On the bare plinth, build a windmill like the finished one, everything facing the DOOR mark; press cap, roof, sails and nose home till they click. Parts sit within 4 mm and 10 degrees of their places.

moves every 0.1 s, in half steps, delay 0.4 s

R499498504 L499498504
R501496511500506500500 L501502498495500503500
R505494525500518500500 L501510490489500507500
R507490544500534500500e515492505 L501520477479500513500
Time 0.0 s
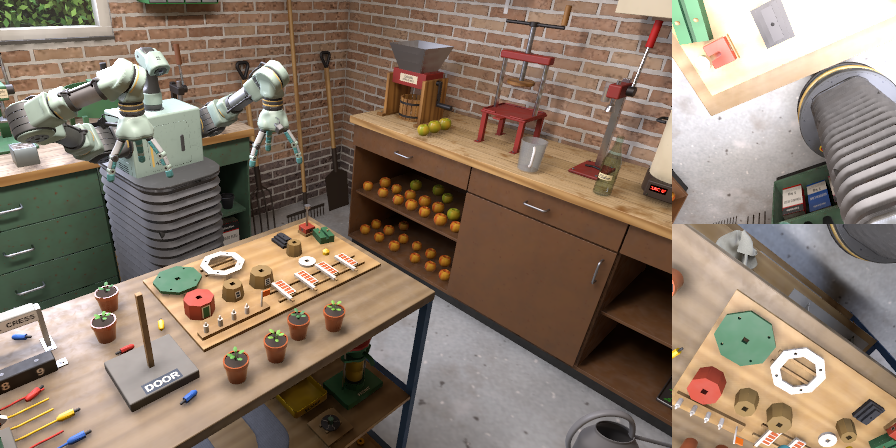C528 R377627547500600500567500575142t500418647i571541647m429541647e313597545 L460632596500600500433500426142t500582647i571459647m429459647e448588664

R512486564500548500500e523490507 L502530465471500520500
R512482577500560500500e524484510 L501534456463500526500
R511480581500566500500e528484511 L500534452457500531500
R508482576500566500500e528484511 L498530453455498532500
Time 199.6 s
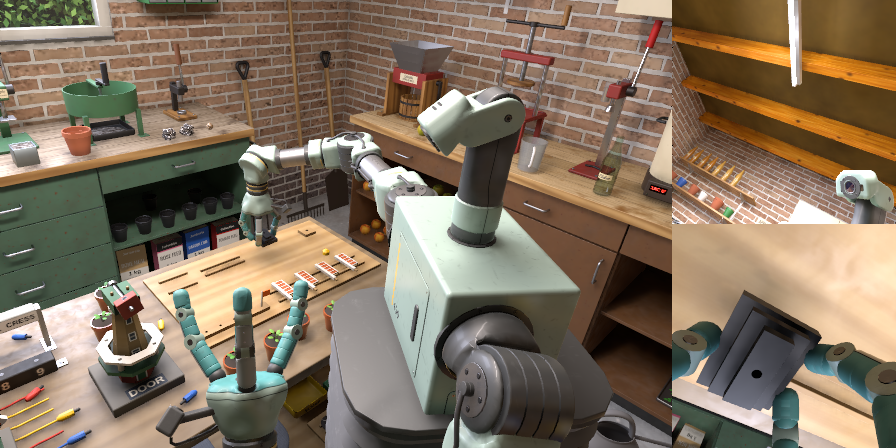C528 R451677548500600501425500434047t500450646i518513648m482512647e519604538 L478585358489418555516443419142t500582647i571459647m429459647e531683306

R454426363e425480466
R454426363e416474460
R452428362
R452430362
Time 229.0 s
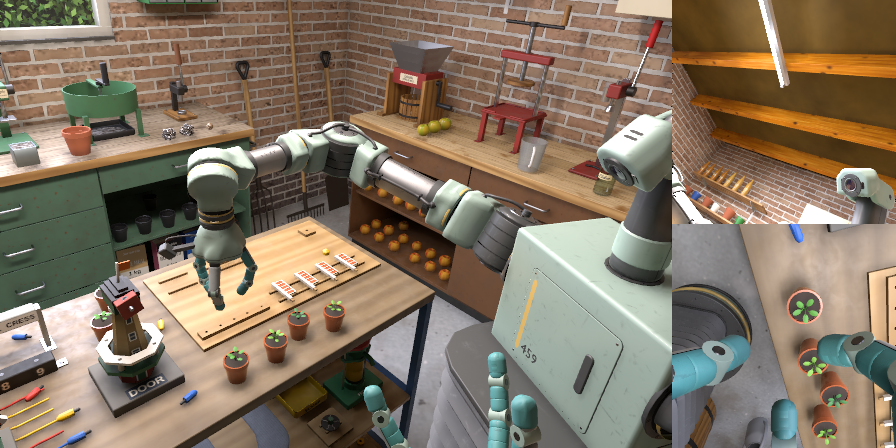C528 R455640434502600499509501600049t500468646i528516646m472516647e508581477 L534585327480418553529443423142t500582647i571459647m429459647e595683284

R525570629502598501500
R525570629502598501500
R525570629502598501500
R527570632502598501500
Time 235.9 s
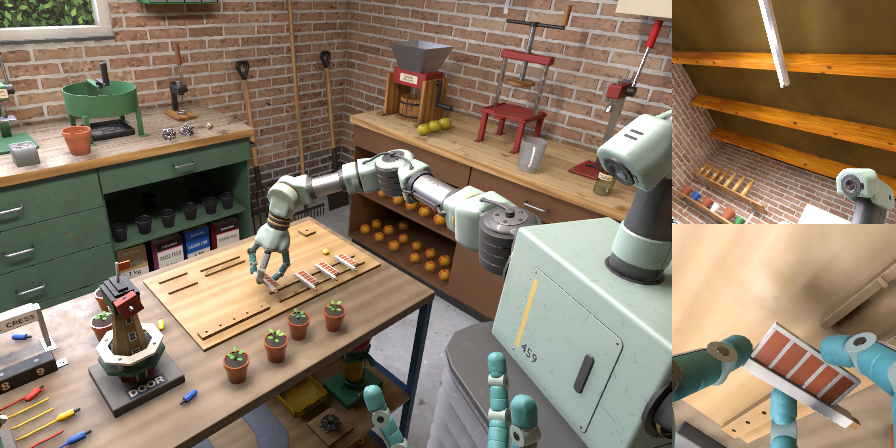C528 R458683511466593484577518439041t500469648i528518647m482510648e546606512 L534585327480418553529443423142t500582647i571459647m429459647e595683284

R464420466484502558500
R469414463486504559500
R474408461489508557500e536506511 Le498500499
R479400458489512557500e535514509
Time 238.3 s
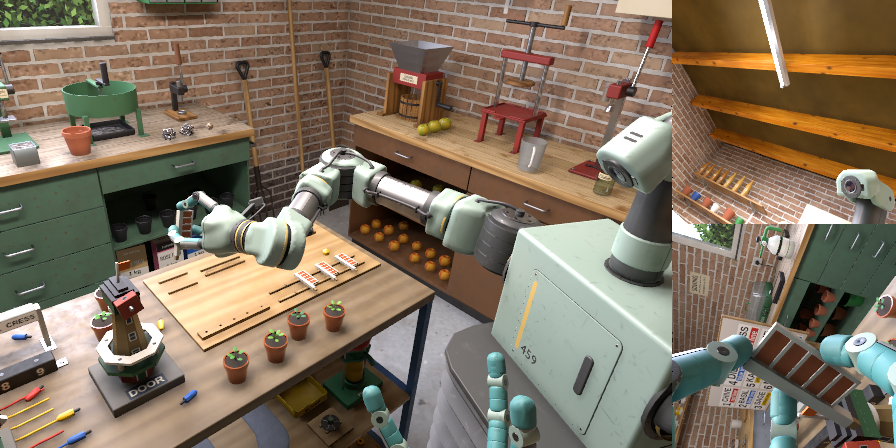C528 R432613445421515559505598482041t500469648i528518647m482510648e502597471 L534585327479418553529443423142t500582647i571459647m429459647e595683284

R462516459532504483500
R474506490517502491500
R486500504507500496500
hold
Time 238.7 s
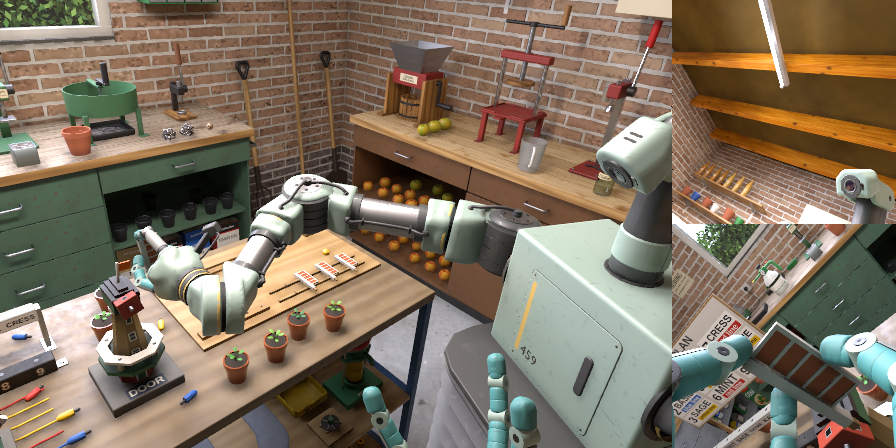C528 R421618425431504572525595518041t500469648i528518647m482510648e492601442 L534585326479417553529444423142t500582647i571459647m429459647e595683284

hold
hold
hold
hold
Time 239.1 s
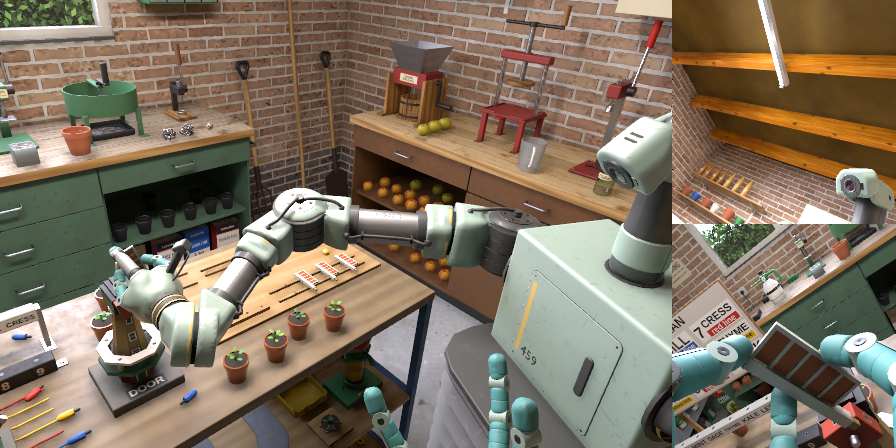C528 R416619422432500574531591529041t500469648i528518647m482510648e491601437 L534585327480417553529444423142t500582647i571459647m429459647e595683284

hold
R505498504
hold
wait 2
R492502498499500502500
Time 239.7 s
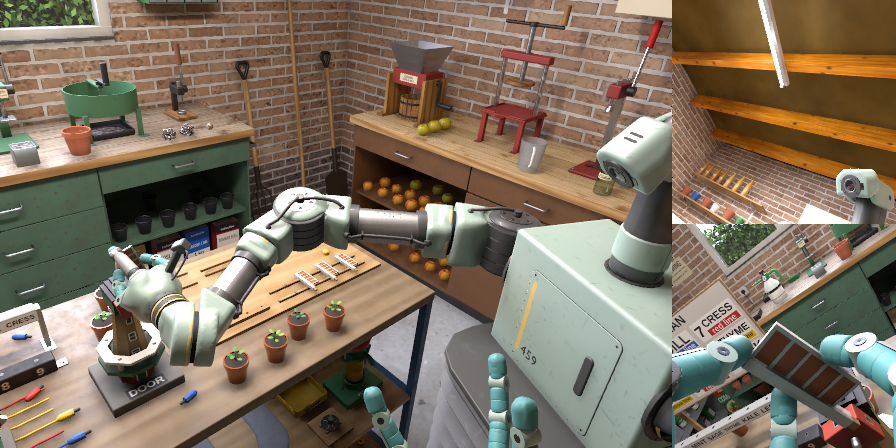C528 R416619422432500573531591529041t500469648i528518647m482510648e491601438 L534585327480418553529443423142t500582647i571459647m429459647e595683284

R480508496497500503500
R469514499
R465514504497500503500
R472512510
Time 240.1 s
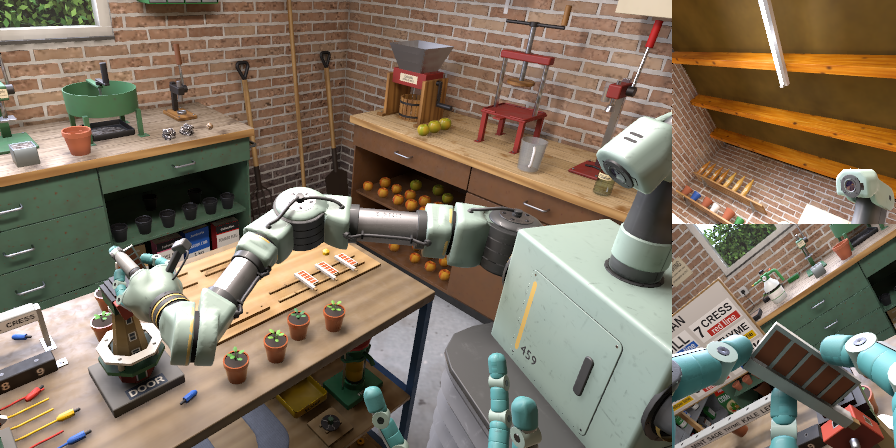C528 R416620422432500573531591529041t500469648i528518647m482510648e491601438 L534585327480418553529443423142t500582647i571459647m429459647e595683284

R479506513498500501500
R492502512
hold
hold
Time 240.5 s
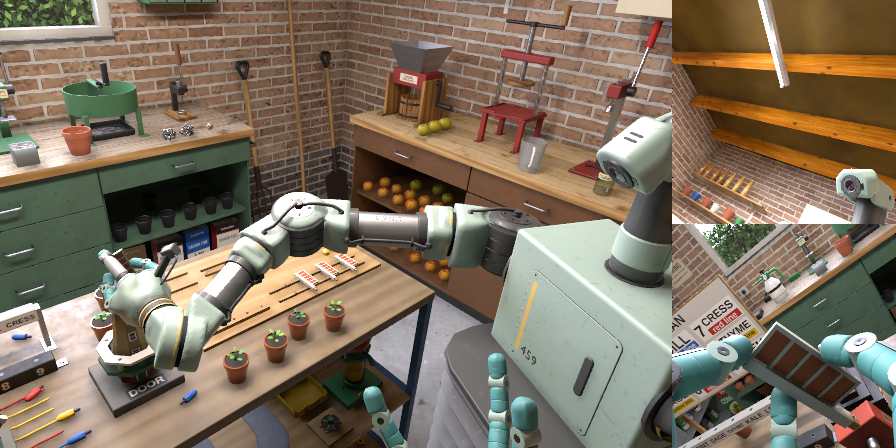C528 R410622422432500574529592527041t500469648i528518647m482510648e491602433 L534585327479417553529443423142t500582647i571459647m429459647e595683284

hold
hold
R504500501
R503504503
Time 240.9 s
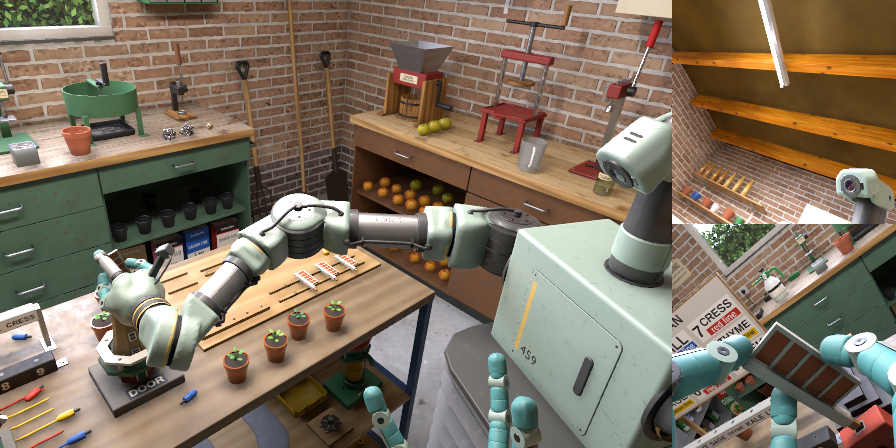C528 R408623424432500574529592526041t500469648i528518647m482510648e491602433 L534585327480418553529443423142t500582647i571459647m429459647e595683284

R503508505
R503508505
R505510504
R508510502
R508508502
hold
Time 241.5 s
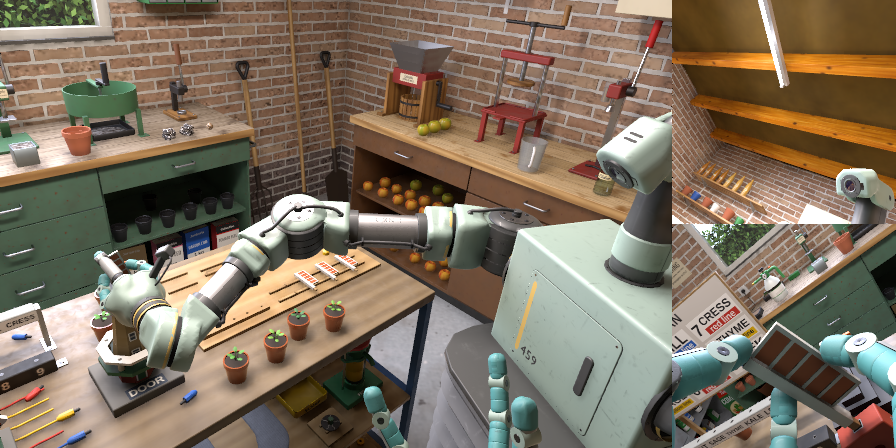C528 R408624424432500574529592526041t500469648i528518647m482510648e491603433 L534585327480418553529443423142t500582647i571459647m429459647e595683284

hold
hold
R506506502t500498498i499496499e500498492
R507516504t500497497i499495499
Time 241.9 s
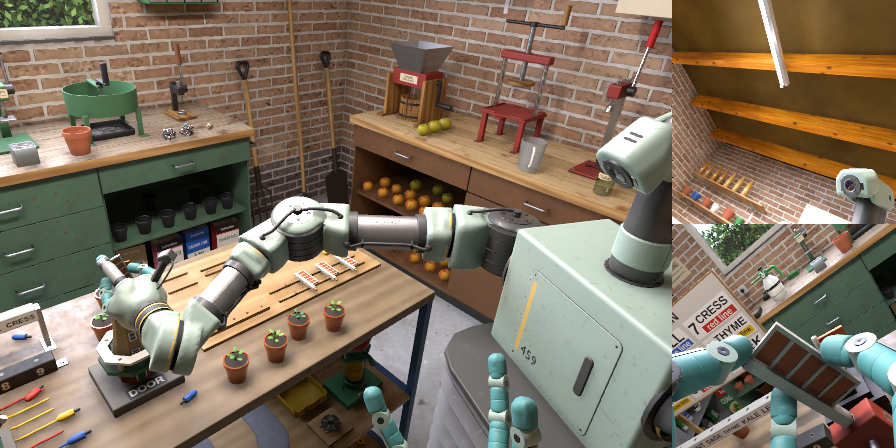C528 R409626425432500574529592526041t500469648i528518647m482510648e491604434 L534585327480418553529443423142t500582647i571459647m429459647e595683284

R508522507t500497496i497494498
R510526507t500501497i493496497m506500498
R508524507t500506499i490499497
R506522506t500512500i487503497m504500499
R505518506
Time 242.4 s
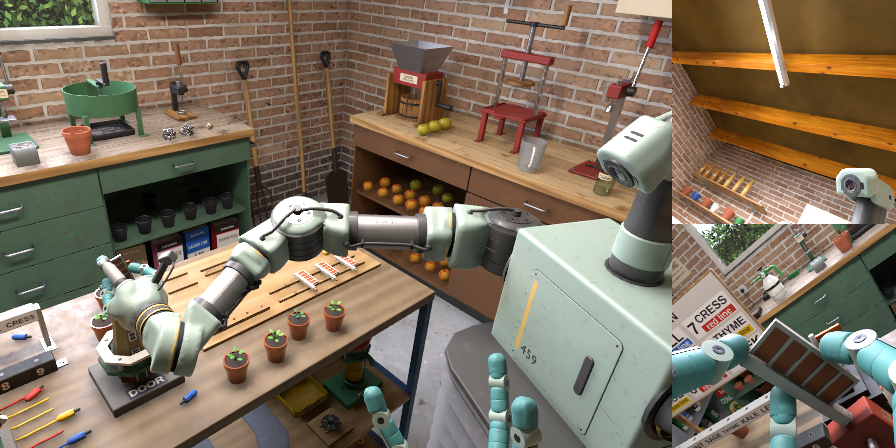C528 R409627425432500573529592526043t500465646i531515647m484508647e491604434 L534585327480417553529443423142t500582647i571459647m429459647e595682284

hold
Ri501503503m504500499
hold
Ri501503503
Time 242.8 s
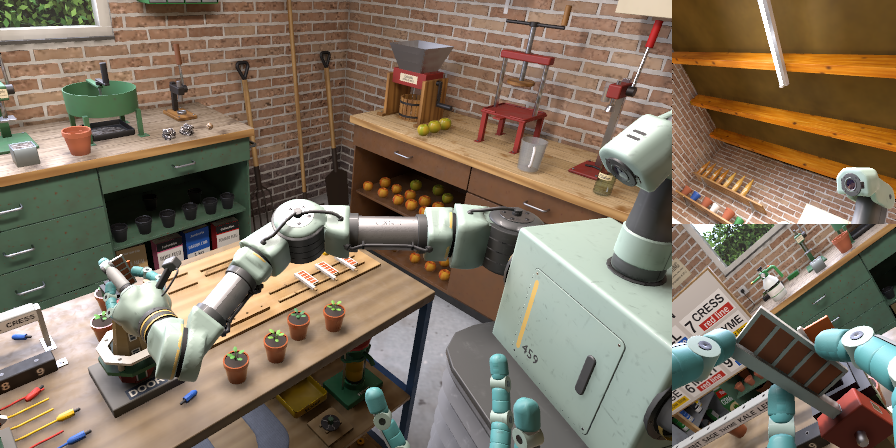C528 R410630425432499573528592527045t500459647i528514646m483507647e491605434 L534585326480417553530444423142t500582647i571459647m429459647e595682284

Ri501503503m503499499
R503514509i498502501m502499499
Ri495500499
R505520510
